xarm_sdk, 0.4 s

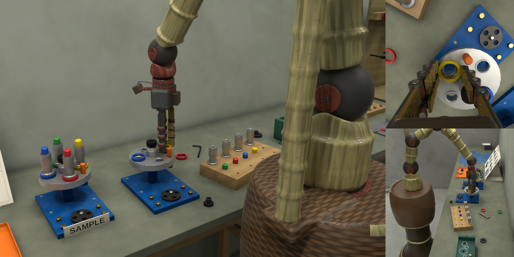R 525 120 133, 0 0 -100, -68 73 0, 40. Base. Camera -416 675 618, 76 -53 -37, -57 -82 1
arm.set_servo_cartesian([524.7, 120.0, 132.6, 180.0, -0.4, -137.1])
arm.set_gripper_position(256)
base.move(0.0, 0.0, 0.0)

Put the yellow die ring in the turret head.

arm.set_servo_cartesian([524.5, 120.4, 124.6, 180.0, -0.3, -137.1])
arm.set_gripper_position(199)
base.move(-0.1, 0.1, 0.0)
